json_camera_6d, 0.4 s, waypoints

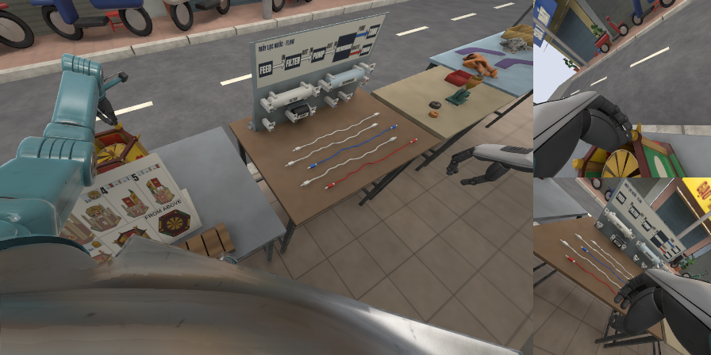R 540 -5 496, 1 53 85, -36 -79 50, 21, tips 15 29 124, 24 65 125, 6 65 125. L -562 -206 650, 0 56 83, 93 30 -20, 0, tips 16 -41 123, 23 -54 125, 6 -53 124. Base. Head 15 56. Camera 647, 0 -56 -83
{"right": {"position": [0.540, -0.005, 0.496], "rotation": [-0.934, 0.308, -0.178, -0.356, -0.788, 0.502], "gripper": 0.021, "thumb": [0.015, 0.029, 0.124], "index": [0.024, 0.065, 0.125], "middle": [0.006, 0.065, 0.125]}, "left": {"position": [-0.562, -0.206, 0.650], "rotation": [0.359, -0.775, 0.520, 0.933, 0.296, -0.202], "gripper": 0.000, "thumb": [0.016, -0.041, 0.123], "index": [0.023, -0.054, 0.125], "middle": [0.006, -0.053, 0.124]}, "base": [0.000, 0.000, 0.000], "head": [0.263, 0.978]}

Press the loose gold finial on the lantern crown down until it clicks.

{"right": {"position": [0.540, -0.005, 0.497], "rotation": [-0.934, 0.308, -0.178, -0.356, -0.788, 0.502], "gripper": 0.022, "thumb": [0.015, 0.029, 0.124], "index": [0.024, 0.065, 0.125], "middle": [0.006, 0.065, 0.125]}, "left": {"position": [-0.562, -0.199, 0.660], "rotation": [0.359, -0.775, 0.520, 0.933, 0.296, -0.203], "gripper": 0.000, "thumb": [0.016, -0.042, 0.123], "index": [0.023, -0.053, 0.125], "middle": [0.006, -0.052, 0.123]}, "base": [0.000, 0.000, 0.000], "head": [0.261, 0.978]}
